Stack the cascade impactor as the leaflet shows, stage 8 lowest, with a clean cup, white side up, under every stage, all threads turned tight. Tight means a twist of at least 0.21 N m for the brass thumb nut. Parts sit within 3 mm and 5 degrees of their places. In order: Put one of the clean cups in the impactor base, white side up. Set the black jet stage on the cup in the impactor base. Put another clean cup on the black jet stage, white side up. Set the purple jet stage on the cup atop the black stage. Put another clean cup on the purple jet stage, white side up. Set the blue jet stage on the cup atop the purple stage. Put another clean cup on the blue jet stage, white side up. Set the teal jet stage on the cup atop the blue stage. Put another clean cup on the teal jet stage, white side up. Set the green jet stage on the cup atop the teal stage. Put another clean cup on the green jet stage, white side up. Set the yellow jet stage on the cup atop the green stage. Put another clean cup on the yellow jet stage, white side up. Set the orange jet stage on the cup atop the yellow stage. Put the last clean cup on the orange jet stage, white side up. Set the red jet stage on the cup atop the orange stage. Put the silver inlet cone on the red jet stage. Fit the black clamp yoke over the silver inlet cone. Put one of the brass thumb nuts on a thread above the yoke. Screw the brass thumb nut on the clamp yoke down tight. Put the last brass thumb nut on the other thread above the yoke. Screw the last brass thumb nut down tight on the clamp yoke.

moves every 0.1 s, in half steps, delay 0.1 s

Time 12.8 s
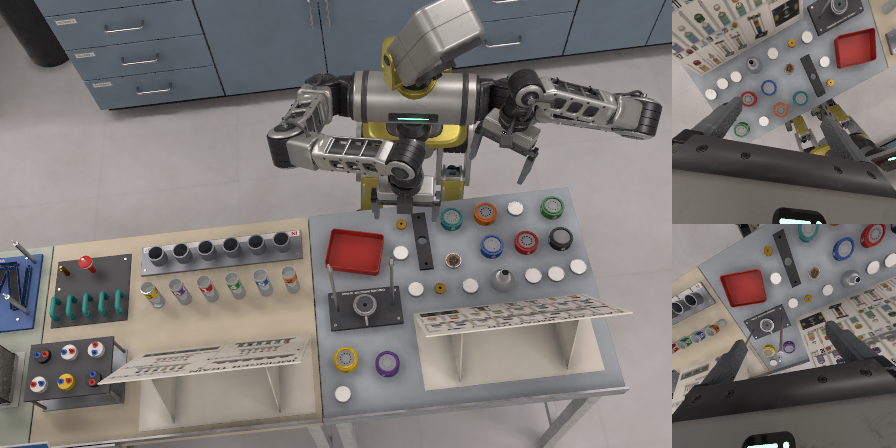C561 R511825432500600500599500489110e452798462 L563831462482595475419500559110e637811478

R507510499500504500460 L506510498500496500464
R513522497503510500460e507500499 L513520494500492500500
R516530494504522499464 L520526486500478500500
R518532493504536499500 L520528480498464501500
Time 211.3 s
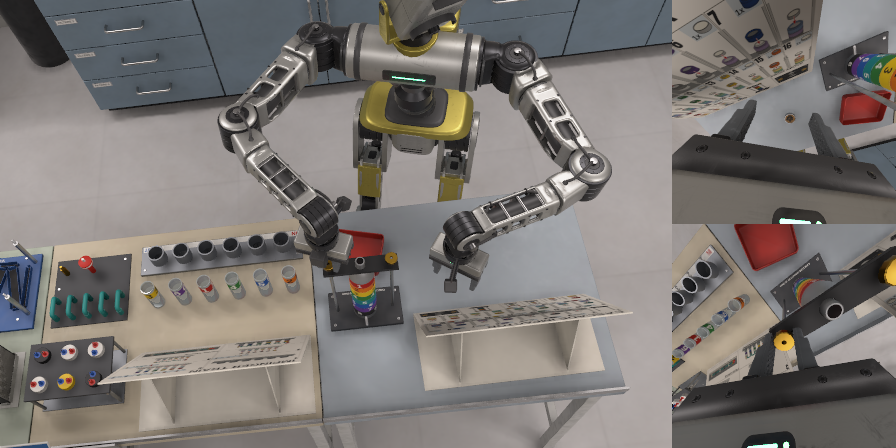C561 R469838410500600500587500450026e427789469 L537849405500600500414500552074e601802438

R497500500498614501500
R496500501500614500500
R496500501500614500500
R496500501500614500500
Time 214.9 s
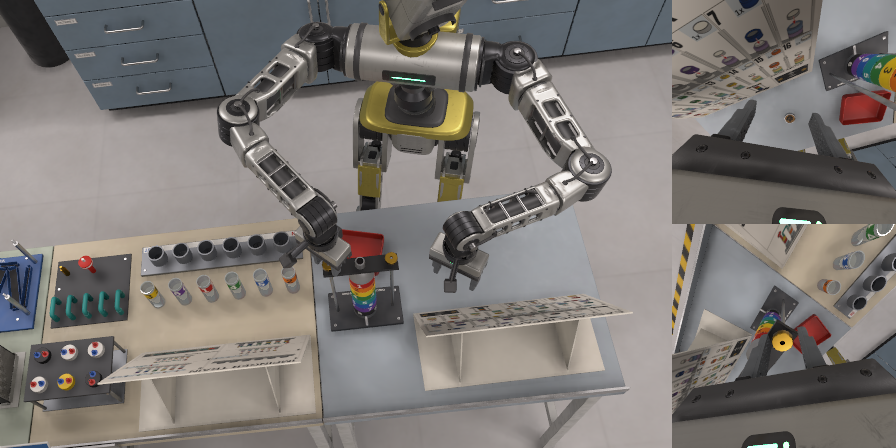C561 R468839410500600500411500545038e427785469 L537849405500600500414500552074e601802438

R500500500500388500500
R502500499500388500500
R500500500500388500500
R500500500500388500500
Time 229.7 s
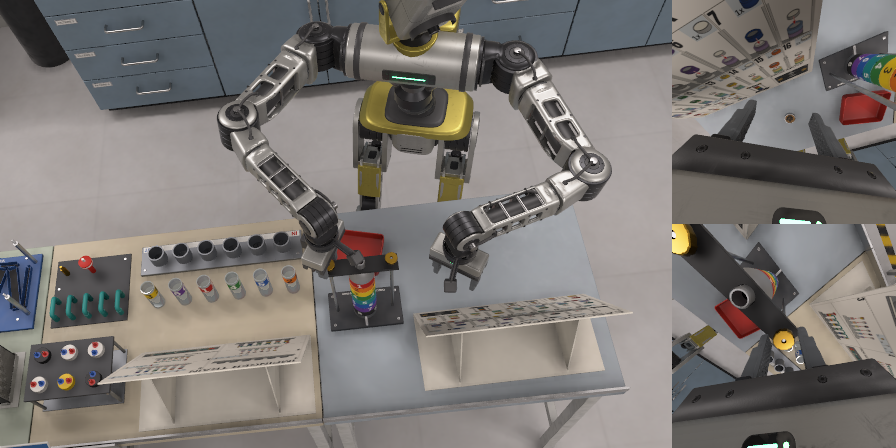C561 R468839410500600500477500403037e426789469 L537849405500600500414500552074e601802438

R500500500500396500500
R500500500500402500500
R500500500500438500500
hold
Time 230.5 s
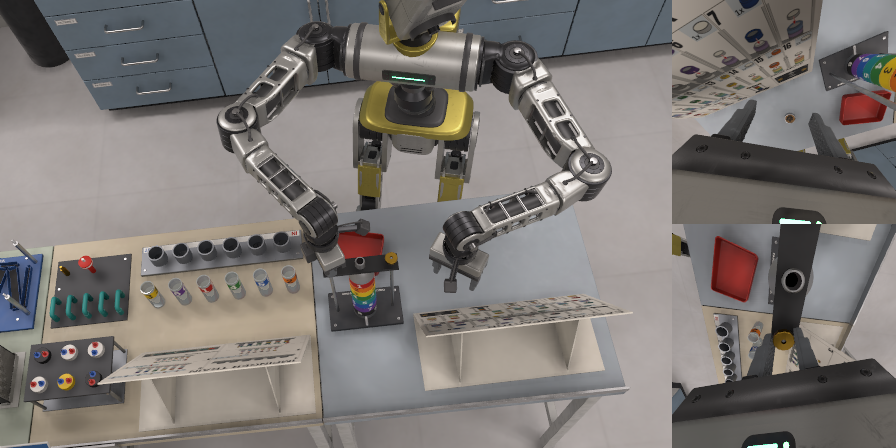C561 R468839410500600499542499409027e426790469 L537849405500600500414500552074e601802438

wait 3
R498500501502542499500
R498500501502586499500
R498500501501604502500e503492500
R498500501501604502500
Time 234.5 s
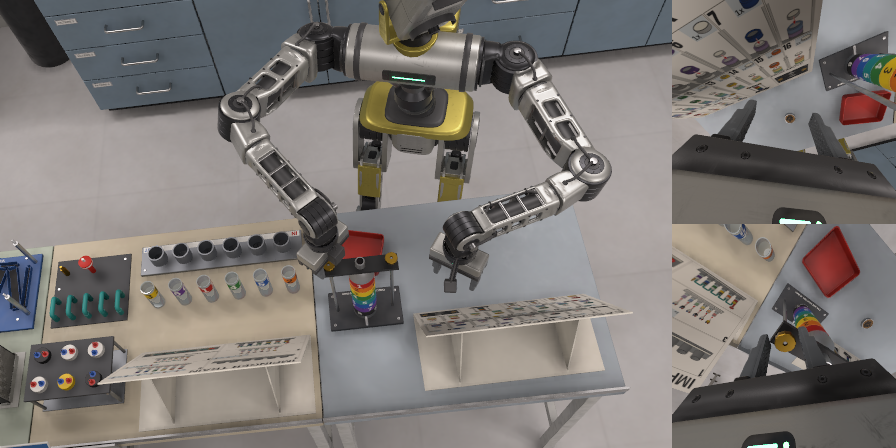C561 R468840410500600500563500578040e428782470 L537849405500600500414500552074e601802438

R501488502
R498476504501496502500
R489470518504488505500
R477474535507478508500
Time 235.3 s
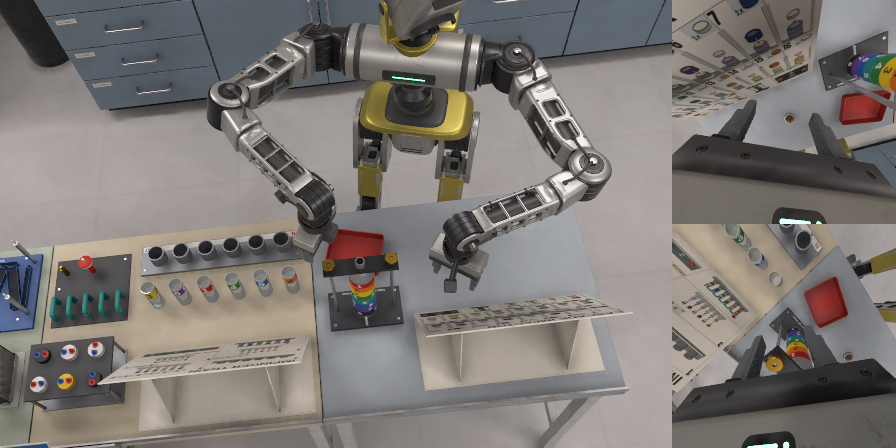C561 R459837424486599504534501594074e421777476 L537849405500600500414500552074e601802438

R466538561507454520500
R471546559504454520500
R476542549503458519500
R481534540502464514500
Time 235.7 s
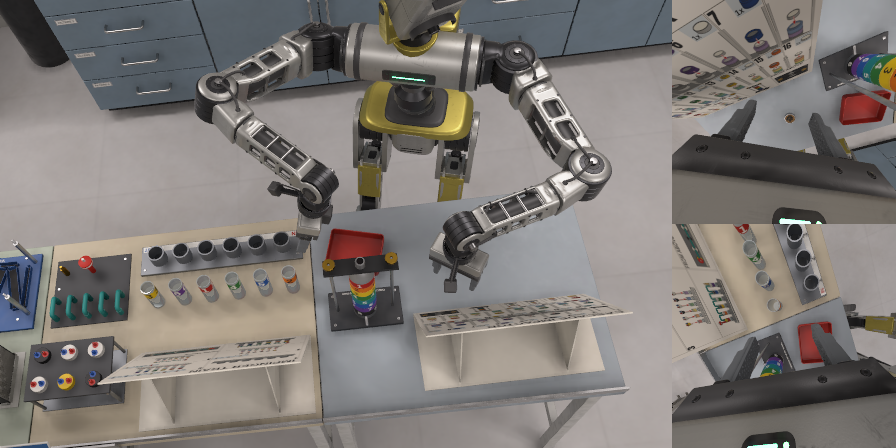C561 R453845436470595500501500600074e415779481 L537849405500600500414500552074e601802438

R488524526501474510500
R495514515500482506500
R498506507
R498502501500498500500
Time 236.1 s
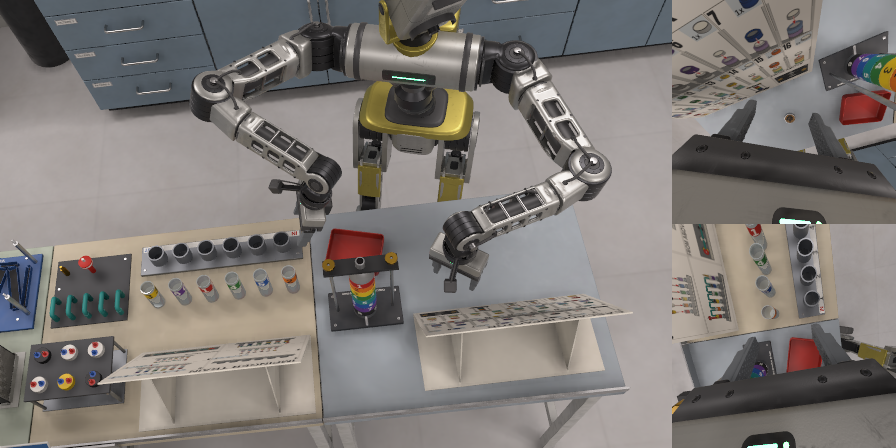C561 R451849440466594495487500599074e413780483 L537849405500600500414500552074e601802438

R500500500
hold
hold
hold
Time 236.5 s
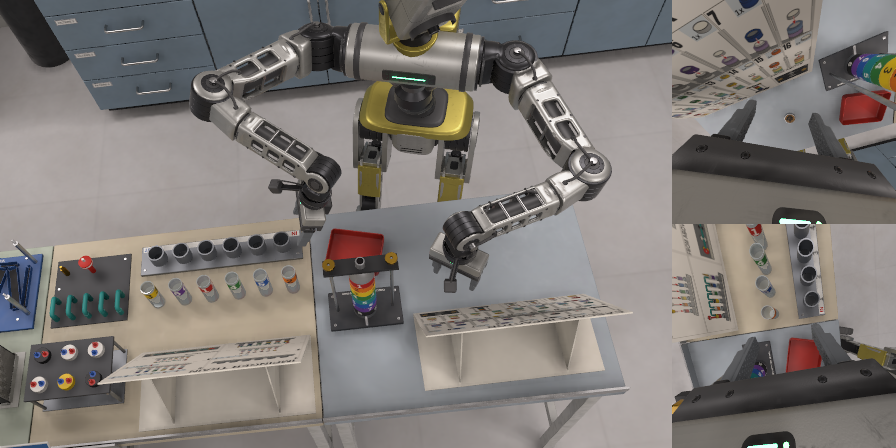C561 R451849440466594495487500599074e412780483 L537849405500600500414500552074e601802438

hold
hold
hold
hold
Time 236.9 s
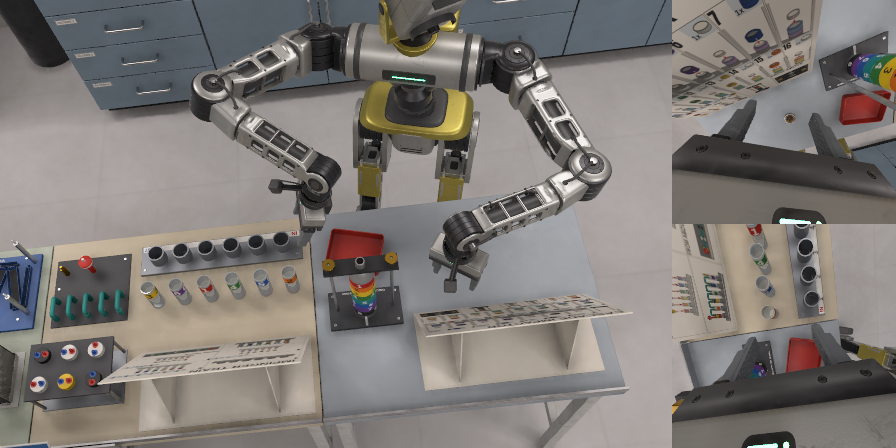C561 R451849440466594495487500599074e412780483 L537849405500600500414500552074e601802438

done
